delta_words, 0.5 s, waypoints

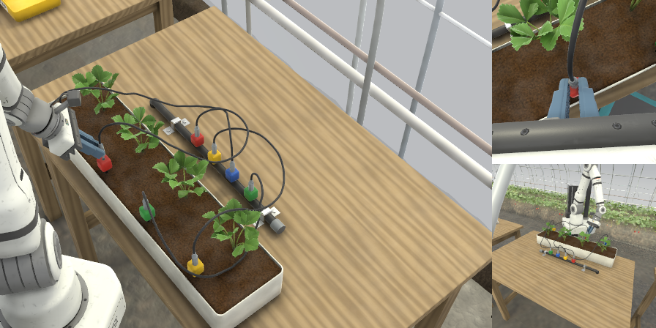R -310 1085 946, 58 80 18, 30 0 -95, 11. Base. Camera 1252, 1 77 64, 100 -1 0

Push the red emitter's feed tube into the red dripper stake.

R down 20 tipleft 1 close 11 B499500500
